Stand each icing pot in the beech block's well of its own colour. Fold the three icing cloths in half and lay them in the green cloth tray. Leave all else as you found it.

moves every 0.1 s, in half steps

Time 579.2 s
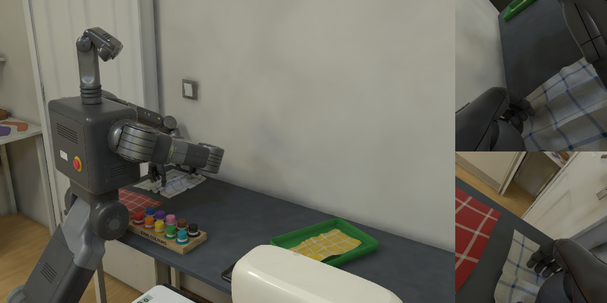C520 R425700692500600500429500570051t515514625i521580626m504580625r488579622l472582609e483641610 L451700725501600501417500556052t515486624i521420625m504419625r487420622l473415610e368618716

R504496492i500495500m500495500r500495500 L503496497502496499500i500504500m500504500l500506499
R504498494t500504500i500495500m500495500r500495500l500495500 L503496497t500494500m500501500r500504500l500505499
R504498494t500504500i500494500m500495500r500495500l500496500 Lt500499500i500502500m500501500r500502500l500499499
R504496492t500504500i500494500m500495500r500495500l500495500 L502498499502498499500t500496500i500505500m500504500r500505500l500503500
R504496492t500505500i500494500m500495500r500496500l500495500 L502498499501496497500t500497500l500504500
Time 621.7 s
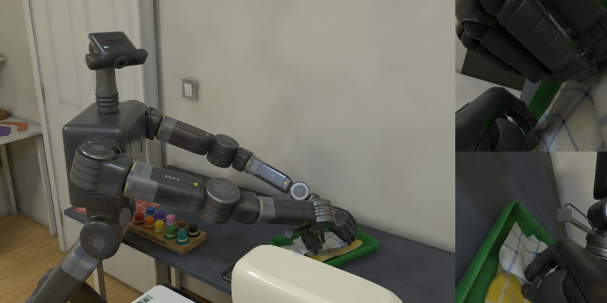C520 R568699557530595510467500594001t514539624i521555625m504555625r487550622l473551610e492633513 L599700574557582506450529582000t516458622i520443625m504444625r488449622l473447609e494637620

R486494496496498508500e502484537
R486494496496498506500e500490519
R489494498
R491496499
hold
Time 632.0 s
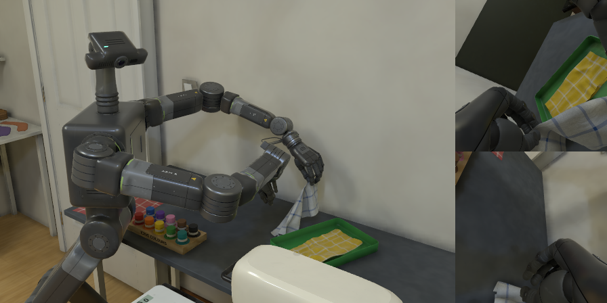C520 R534671589528595512457501590008t515535624i521559625m504558625r487559622l473561609e494623497 L573663612531595501452515586000t516458622i520443625m504444625r488449622l473447609e483601671

R495498491512492487500 L489478498
R495500491512492487500t500497500i500502500m500503500r500502500l500502500 L490476497499502503500
R495498491510492486500 L490476497
R495498493510492486500t501498500i500502500m500502500r500502500l500503500 L488476496501502504500
R495498493510492486500 L488476496
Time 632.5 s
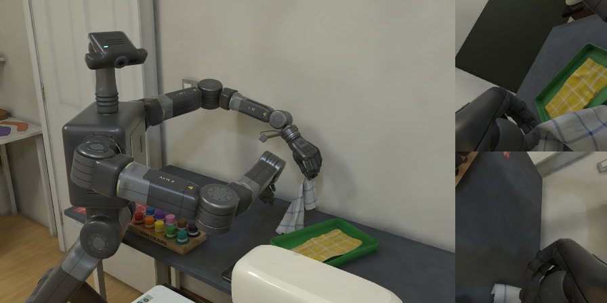C520 R533671588538589524451498587015t515532624i521561625m504562625r487562622l473565609e491627490 L570658612528596501452513587000t516458622i520443625m504444625r488449622l473447609e482599672

R495498491510492486500t500498500i500503500m500502500r500503500l500502500 L488476496499500503500
R497498491511492488500 L489478498499500503500
R497498491511492488500t500497500i500503500m500502500r500503500l500502500 L489478498499500504500
R495498493510492486500 L489478498
R495498493510492486500t500497500i500502500m500503500r500502500l500503500 L488476496501502502500
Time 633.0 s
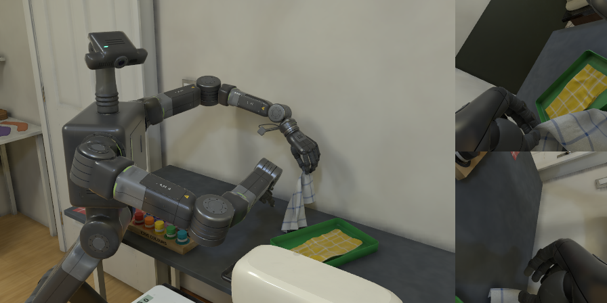C520 R533670586547581535444497583021t515529624i521565625m504564625r487566622l473567609e488632485 L568652612525597500452513587000t516458622i520443625m504444625r488449622l473447609e481596673

R495498493510492486500e489512481 L488478496501502502500
R495500491510492486500t500498500i500502500m500503500r500502500l500503500e489512481 L489476498499500503500
R497500491512492485500 L487478498499500504500
R497498492512492487500t500498500i500503500m500502500r500502500l500502500 L486478496
R497498492511492488500i500502500 L488476496
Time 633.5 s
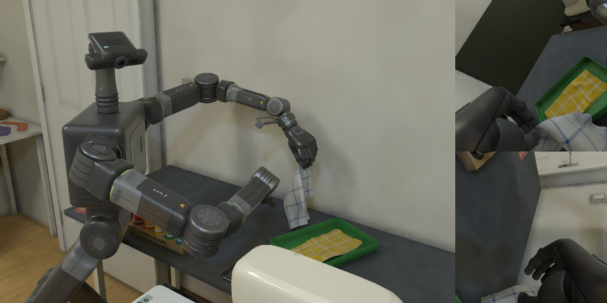C520 R533670585553571546438496578027t515526624i521568625m504568625r487568622l473571609e485636480 L565647611523597500452512587000t516458622i520443625m504444625r488449622l473447609e479593674

R495498493510492486500t500497500i500502500m500502500r500503500l500502500 L489476498499500503500
R495498493510492486500r500502500 L489478498499502504500
R497500491510492486500t500497500i500502500m500502500r500503500l500503500 L489478498
R497500492510492486500 L486478496501500502500
R495500493511492488500t500498500i500503500m500503500r500502500l500502500 L486478496499500503500
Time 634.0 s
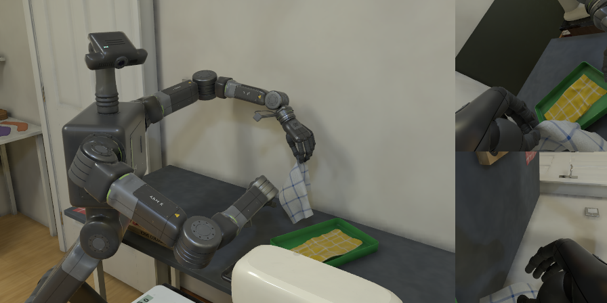C520 R533670584558559557431497573033t515523624i521571625m504571625r487572622l473574609e481642477 L562642611521598499453511587000t516458622i520443625m504444625r488449622l473447609e478591675

R497498492511492488500 L487478498
R497500492510494486500t500498500i500502500r500502500l500502500 L489478498501500502500
R497500492510494486500 L489478498501500504500
R497498492509494488500t501498500i500502500m501501500r500502500l500502500 L490482497
R498498494507494491500i500501500 L490484497
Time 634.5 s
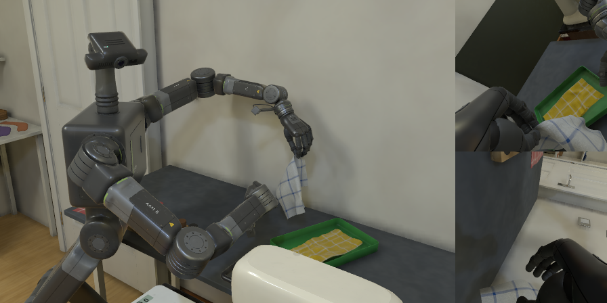C520 R533670582560547565427499568038t515520624i521574625m504573625r487574622l473576610e476648475 L560637611518598499453510588000t516458622i520443625m504444625r488449622l473447609e477588676

R497498497506496494500i500501500m500501500 L493486498
R497500499503498497500 L495490498
R497498499501498497500 L495494498499502503500
hold
L497498499500500500500
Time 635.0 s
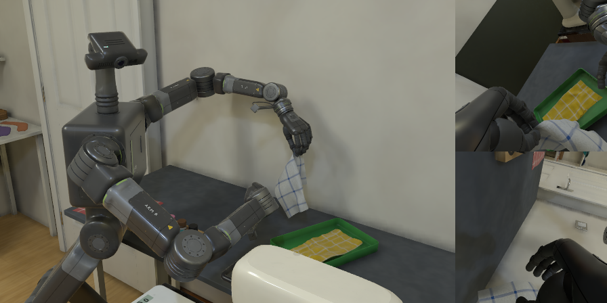C520 R532670582560544567425500567039t515520624i521574625m504574625r487575622l473576610e475650475 L559636611517598498453510588000t516458622i520443625m504444625r488449622l473447609e476588676

hold
hold
hold
hold
hold
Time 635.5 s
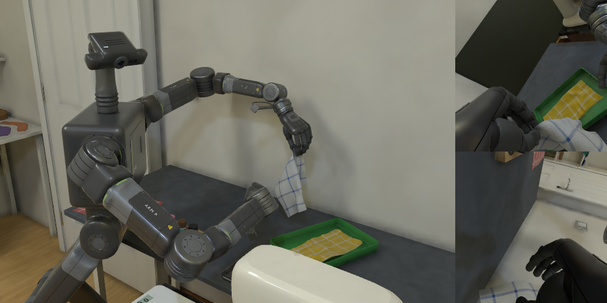C520 R532670582560544567425500567039t515520624i521574625m504574625r487575622l473576610e475650475 L559635611518598498453510588000t516458622i520443625m504444625r488449622l473447609e476588676

hold
hold
hold
hold
hold
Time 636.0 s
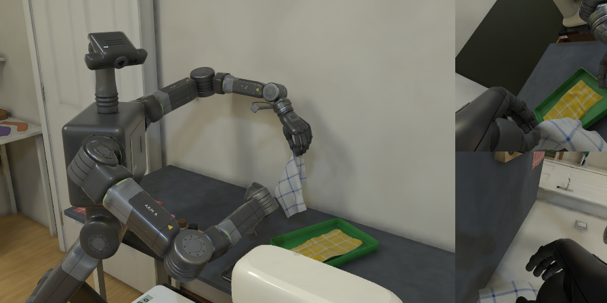C520 R532670582560544567425500567039t515520624i521574625m504574625r487575622l473576610e475650475 L559635611518598498453510588000t516458622i520443625m504444625r488449622l473447609e476588676

hold
hold
hold
hold
hold
hold
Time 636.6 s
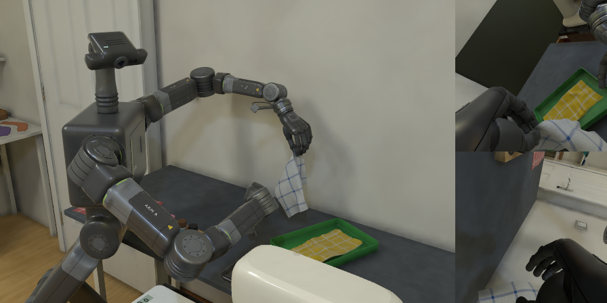C520 R532670582560544567425500567039t515520624i521574625m504574625r487575622l473576610e475650475 L559635611518598498453510588000t516458622i520443625m504444625r488449622l473447609e476588676

hold
hold
hold
hold
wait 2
L499496496499500498500
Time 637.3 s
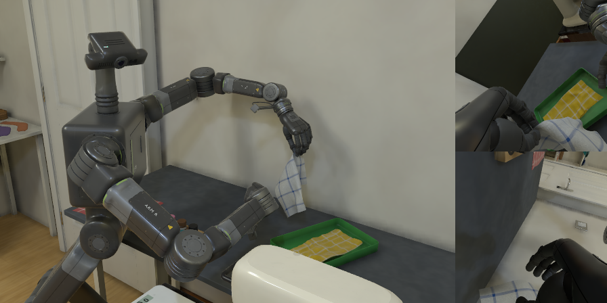C520 R532670582560544567425500567039t515520624i521574625m504574625r487575622l473576610e475650475 L559635611518598498453510588000t516458622i520443625m504444625r488449622l473447609e476588676

L500496494496500495500
R499498498502500499500 L501494491493500492500
R500496500 L503492490492500490500
R498496501501502497500 L504490488489498487500
R498496501501502497500 L505490485486498484500
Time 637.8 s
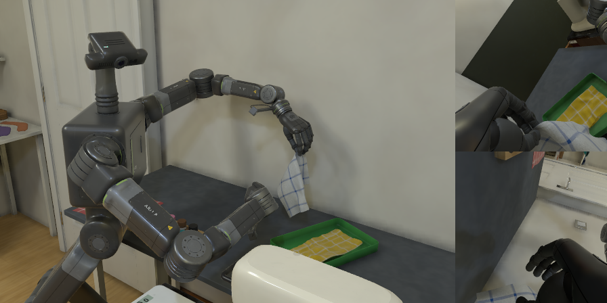C520 R533669583561542567426500567039t515520624i521574625m504574625r487575622l473576610e475650475 L561634608527596491454521586000t516458622i520443625m504444625r488449622l473447609e475589678

R498496501501502497500 L507490483484498484500
L509490482484496484500
R500496500504500499500 L507490483482496485500
R500496500504500499500 L507490485482496485500
R501496502501502497500 L507490485482496485500
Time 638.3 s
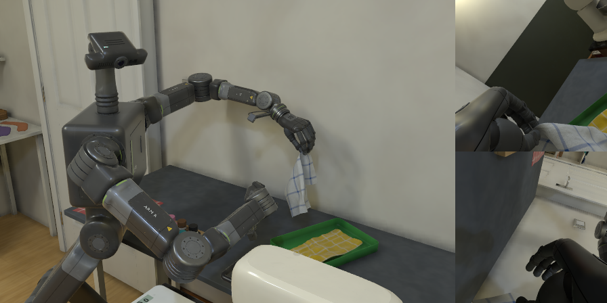C520 R533669583562540567427500568039t515520624i521574625m504574625r487575622l473576610e474651475 L564632604540589477455541580000t516458622i520443625m504444625r488449622l473447609e473594681

R501494502501502497500r500499500 L505488485483494487500
L504490486483494489500
R498496501501502497500 L505490485483494489500
R500496500503502497500 L505492485483492489500
R500496500 L504490488483492489500
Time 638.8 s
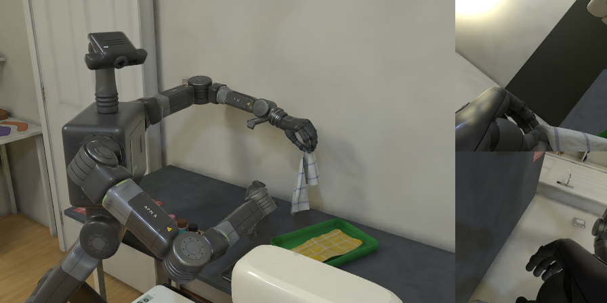C520 R534668584564538567428500569039t515520624i521574625m504574625r487574622l473576610e474652476 L566629600551579467456557569000t516458622i520443625m504445625r488449622l473447609e473597682

R500494500t500502500i500499500m500499500 L502488489483492489500
R500494500501502497500t500499500i500501500m501500500 L503490490484490491500
R500494500503502497500t500502500i500499500m500499500 L503490490487488492500e501462491
R500496500t500499500 L501490491487488492500e506470487
R500496500501500497500 L502490493487488492500e504484492
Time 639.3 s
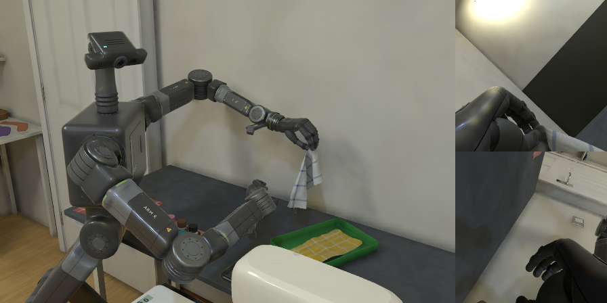C520 R534667584565536567428500570037t515521624i521573625m504573625r487574622l473576610e474652476 L568627598561570462455570556000t516458622i520443625m504445625r488449622l473447609e473591681

R498496501501502497500i500501500l500499500 L502490493487488492500e504494494
R499494503t500500501i500499500 L501490496487486494500e506490492
R498496501502502499500i500499500 L499490496488486496500
R500496500503502497500t500501500i500499500 L497488497488486496500
R500496500 L497488499489484498500e503500497
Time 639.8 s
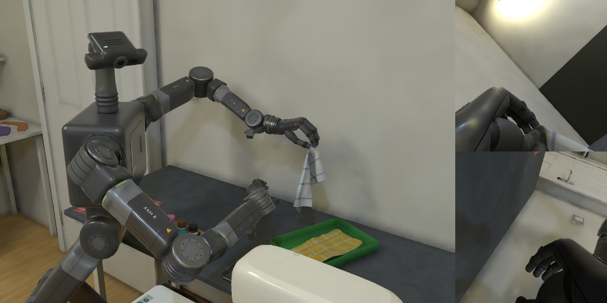C520 R535666585567534566429500571037t515521624i521573625m504573625r487574622l473576610e473653476 L569624597569562463452578541000t516458622i520443625m504445625r488449622l473447609e473588679

R499494503 L498488501489484500500
R499494503502500499500r500499500 L499490503489482500500
R500496500503502497500 L497488503490482501500
R500496500 L494488502489482506500e501494497
L495488504490480508500e501494497
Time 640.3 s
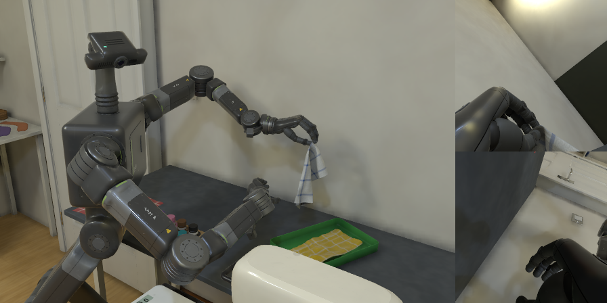C520 R535666586568532566430500571037t515521624i521573625m504573625r487573622l473576610e473653477 L569622599573560468445580524000t516458622i520444625m504445625r488449622l473447609e474587678

R501496502502500499500 L496488506492478507500e502492495
R501496502503502497500 L494488506493478509500e503484490
L494486508494478513500e502486493
R498494501 L494486508496478514500e502486493
R498496501502500499500 L493486509497478516500
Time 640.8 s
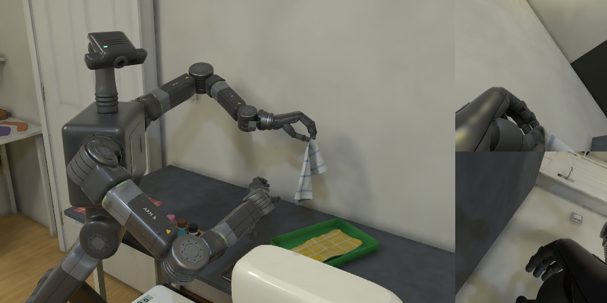C520 R536665586569530566431500572037t515521624i521573625m504573625r487573622l473576610e473654477 L568620602572567480433574507000t516458622i520444625m504445625r488449622l473447609e475584677

R500496500503502497500 L493486511498478518500
R500494500l500499500 L493486511498478520500
R501494502t500502500i500499500 L493486511500478523500
R501494502502500499500t500501500m500499500e503496501 L494484513500478525500
R500496500503502497500t500502500 L495484515501478527500
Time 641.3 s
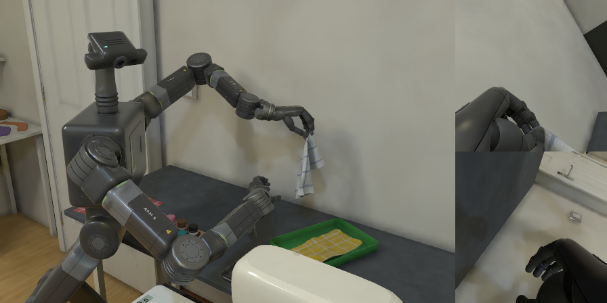C520 R536664587570527566432500573035t516522624i521572625m504572625r487573622l473575610e473654478 L566617606559580492419559491000t516458622i520444625m504445625r488449622l473447609e474574672

R498496501t499500500 L495486515502478529500e503476480
R498496501 L495488515500478530500
R501496502502500499500r500499500 L496488514498480530500
L495488510497484527500
R498496501502502499500 L496490508497488522500
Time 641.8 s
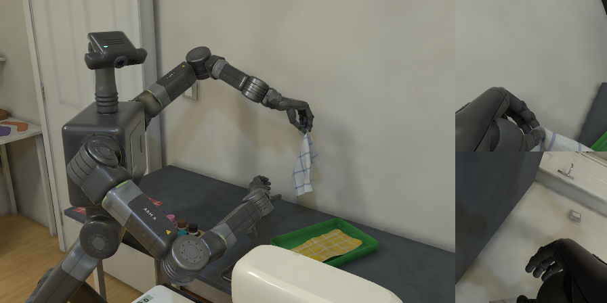C520 R537664587571526566432500573035t515522624i521572625m504572625r487572622l473575610e473655478 L565615610539592499410538476000t516458622i520444625m504445625r488449622l473447609e475568666

L496494506499492515500
L497494503499494509500
hold
L497496499
L497498499500500500500
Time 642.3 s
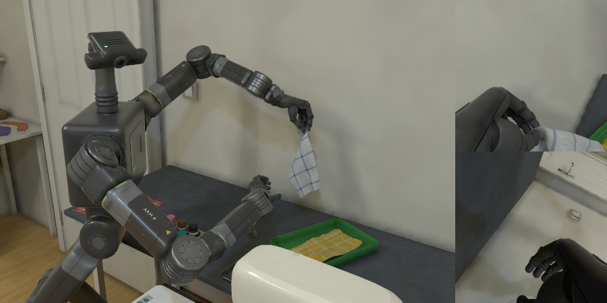C520 R537664587571525565433500574035t515522624i521572625m504572625r487572622l473575610e473655478 L564614611531595500409530472000t516458622i520444625m504445625r488449622l473447609e476567665

hold
hold
hold
hold
hold
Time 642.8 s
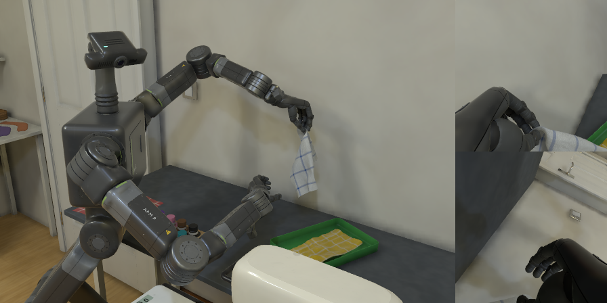C520 R537664587571525565433500574035t515522624i521572625m504572625r487572622l473575610e473655478 L564614611531595500409530472000t516458622i520444625m504445625r488449622l473447609e476567665

hold
hold
L497496499
hold
hold
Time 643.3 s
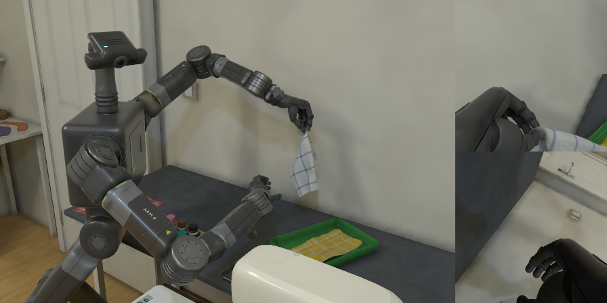C520 R537664587571525565433500574035t515522624i521572625m504572625r487572622l473575610e473655478 L564614611531595500409530472000t516458622i520444625m504445625r488449622l473447609e476567665

hold
hold
hold
L497498499500498500500
R498498501 L496496499500494500500
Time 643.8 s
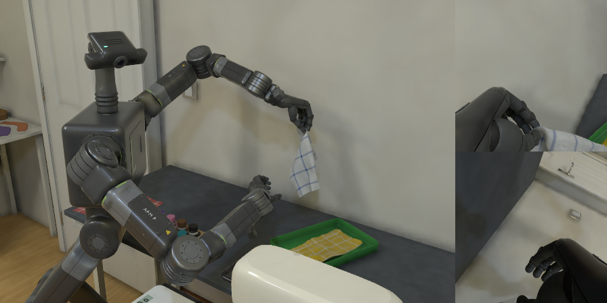C520 R537664587571525565433500574035t515522624i521572625m504572625r487572622l473575610e473655478 L564614611531595500409530471000t516458622i520444625m504445625r488449622l473447609e476567664

R501498502501502497500 L495496498499490498500
L495494498499486498500
R501496502500502500500 L493494498501482497500
R503496501500504500500 L491492499501478497500
R503496503 L491492499499476498500e507484470
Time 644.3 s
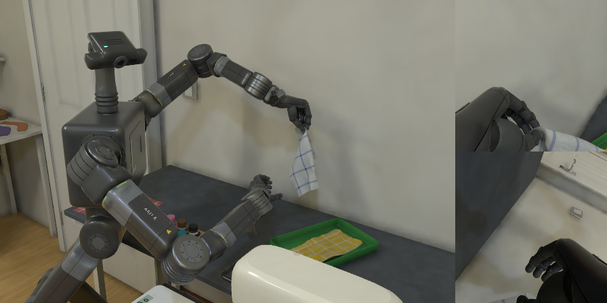C520 R538663588573524564435500576035t515522624i521572625m504572625r487572622l473575610e473655478 L563613611532594505416531457000t516458622i520444625m504445625r488449622l473447609e477565660

R501498504501504497500 L493492498499474498500
R501498504501504497500 L493492498501474497500
R501498502500504500500 L491494499501476497500
R503496503500504500500 L491492499499476498500
R503496503501504497500 L494492500499476498500
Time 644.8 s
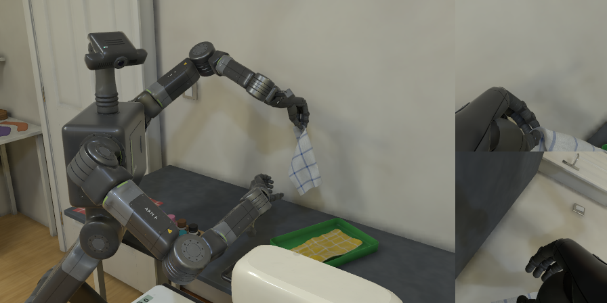C520 R539663589576523561437500578035t515522624i521572625m504572625r487572622l473575610e474655479 L562612611532594512429533438000t516458622i520444625m504445625r488449622l473447609e479562653

R503496503501504497500 L493492498499474498500
R501498504500504500500 L491494499501474497500
R501496504500504500500 L491492499501476497500
R503496503502504499500 L494492500501476496500e508494468
R503496503502504499500 L494492500499474496500e509494465
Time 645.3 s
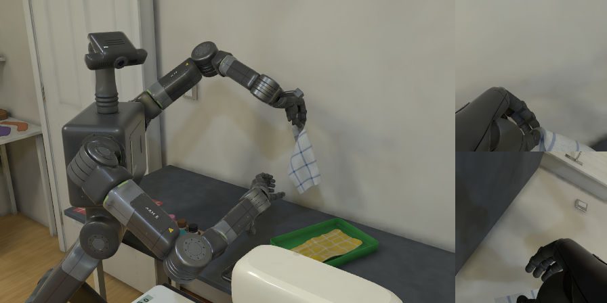C520 R540663590578522558440500580035t515522624i521572625m504572625r487572622l473575610e474654479 L560610612531593520446535423000t516458622i520444625m504445625r488449622l473447609e482561644

R501498504499504498500 L491492499499474498500
R502496506499504498500 L493492498499476498500
R502498506502504499500 L493494498501476497500
R503498503502504499500 L494494500501476497500
R501498504500504500500 L492494501499474498500
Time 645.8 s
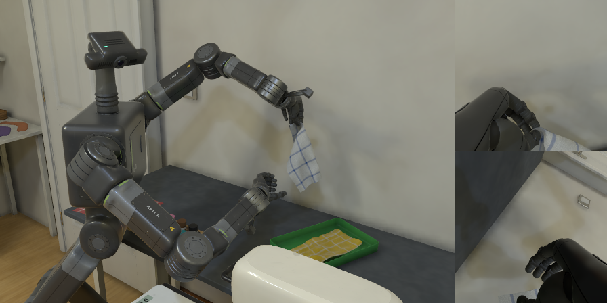C520 R542663591580521555443500582035t515522624i521572625m504572625r487572622l473575610e475654480 L559609612528592526466535413000t516458622i520444625m504445625r488449622l473447609e485562636

R501496504499504498500 L492492501499474496500
R501496504501504497500 L493492498501476497500
R501496504502504499500 L494492500501476497500
R503498503500504500500e509488501 L494492500499476498500
R503496503500504500500 L494492500499476498500
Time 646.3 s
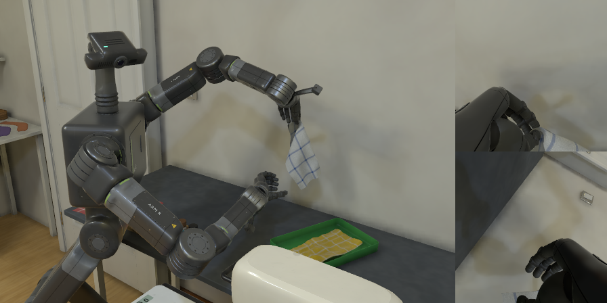C520 R543662592583520553446500584035t515522624i521572625m504572625r487572622l473575610e476652481 L557607612523592532487535407000t516458622i520444625m504445625r488449622l473447609e488564629

R501496504499504498500 L494494500499478498500
R499498504 L494496500499482498500e502504476
R501498504500502500500 L494494502501486497500i500507498
L494494502501492497500
R498496501502502499500 L496496501499494498500
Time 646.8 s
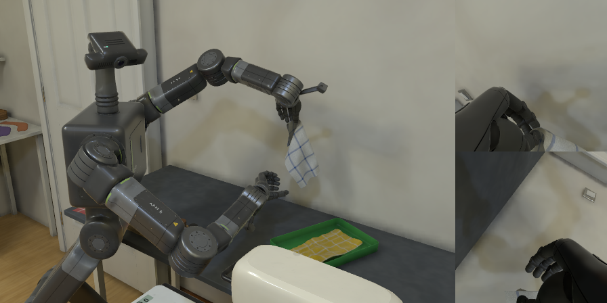C520 R544662592584520551448500586035t515522624i521572625m504572625r487572622l473575610e477651481 L557607612520592535500535407000t516458622i521444625m504445625r488449622l473447609e489565624

Ll500501500
hold
hold
hold
hold
R497498503 L496498501
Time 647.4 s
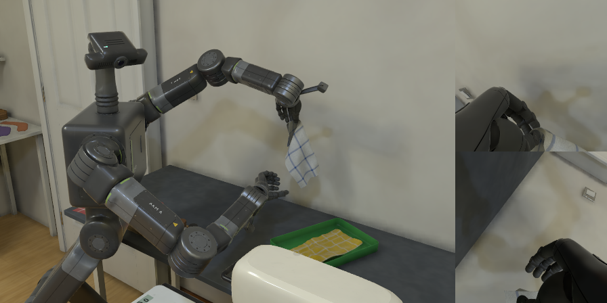C520 R544662592584520550449500586035t515522624i521572625m504572625r487572622l473575610e477651481 L557607612520592535502535406000t516458622i521444625m504445625r488449622l473447609e489565623

hold
hold
L498498501
hold
hold
hold
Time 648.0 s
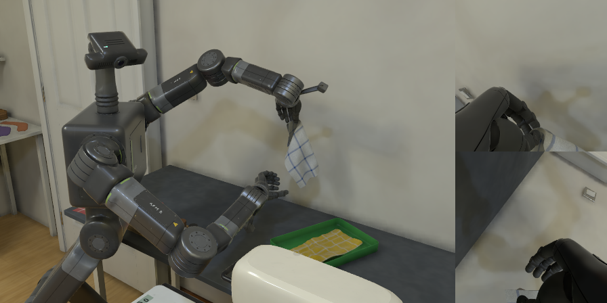C520 R544662593584520550449500586035t515522624i521572625m504572625r487572622l473575610e477651481 L557607612520592535502535406000t516458622i521444625m504445625r488449622l473447609e489565623

hold
hold
hold
R499496503
R500496506499502498500
R503496509501506497500
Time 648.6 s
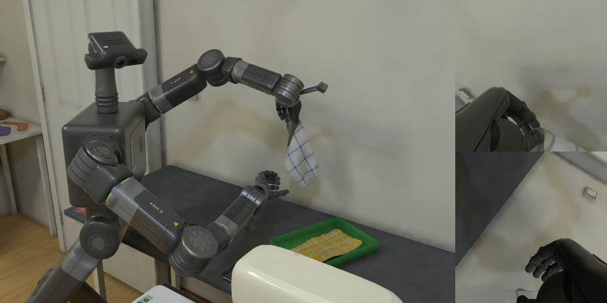C520 R544662593585519549450500586035t515522624i521572625m504572625r487572622l473575610e478651482 L557607612520592535502535406000t516458622i521444625m504445625r488449622l473447609e489565623

R505496513501508497500
R506496517502510495500
R509496518502512493500e485538537
R511494519502512493500
R514494521502514495500
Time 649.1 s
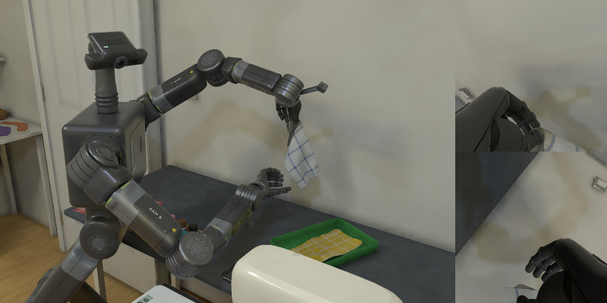C520 R547661598590514541458500591035t515522624i521572625m504572625r487572622l473575610e474659490 L557607612520592535502535406000t516458622i521444625m504445625r488449622l473447609e489565623

R514494521502514495500
R512496521502514493500
R515494518504514492500
R517498517502512495500t500501500i500499500m500498500r500499500l500498500
R522498515501508496500t501504500m500499500
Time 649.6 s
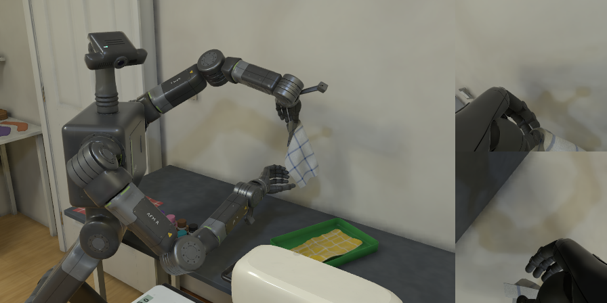C520 R552661603595509530469500595034t515522624i521571625m504571625r487572622l473574610e469668504 L556607612520592535502535406000t516458622i521444625m504445625r488449622l473447609e489565623

R528498513501506497500t500501500i500499500m500498500r500498500l500499500
R533498510t500501500r500498500l500498500
R532500506t500505499i500497500m500498500r500496500l500495500
R527500503t500504500i500496500m500496500r500496500l500496500
R520500503i500496500m500495500r500496500l500496500
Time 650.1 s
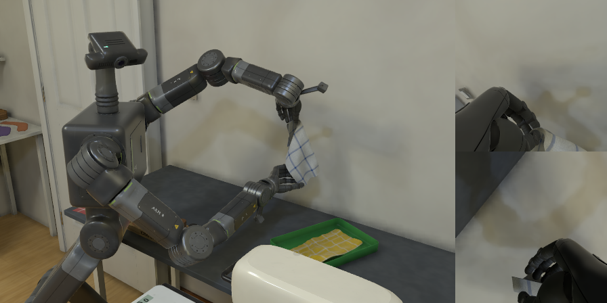C520 R561661605596508529471500596025t515528624i521568625m504568625r487567622l473569610e474664508 L557607612520592535502535406000t516458622i521444625m504445625r488449622l473447609e489565623

R513498502t500502501i500496500
R508496499t500502500i500499500m500499500r500496500l500495500
Rt500501500i500499500m500499500r500499500l500499500
R499498498t500503499i500499500r500496500l500496500
Rt500507498i500496499m500498499r500496500l500497500
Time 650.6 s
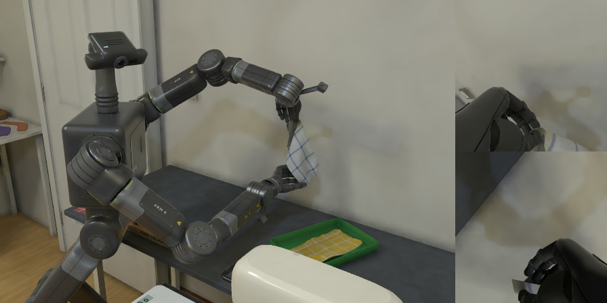C520 R563661605595508529471500596019t515530624i521565625m504564625r487563622l472565610e476661508 L557607612520592535502535406000t516458622i521444625m504445625r488449622l473447609e489565623

Rt500503500i500496500m500496500r500495500l500494500
Ri500496500m500496500r500495500l500494500
Rt500500502m500496501r500495500l500494500
Rt500502500i500496500m500496500r500494500l500494500
Rt500504500i500496500m500495500r500494500l500494500
